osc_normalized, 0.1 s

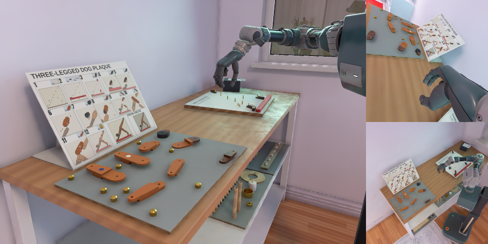R 441 -284 172, 1 1 -100, 90 43 1, 31, tips 15 24 124, 24 70 125, 6 70 125, -10 40 66, -22 39 59. Base. Camera 492 859 368, 11 -95 -31, -99 -11 0

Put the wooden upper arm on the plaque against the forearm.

[0.033, 0.125, -0.035, 0.005, -0.008, 0.193, 0.34, 0.000, 0.000, 0.000, 0.000, 0.000, 0.000, 0.000, 0.000, 0.000, 0.000, 0.000, 0.000, 0.000, 0.000, 0.000, 0.000, 0.000, 0.000]
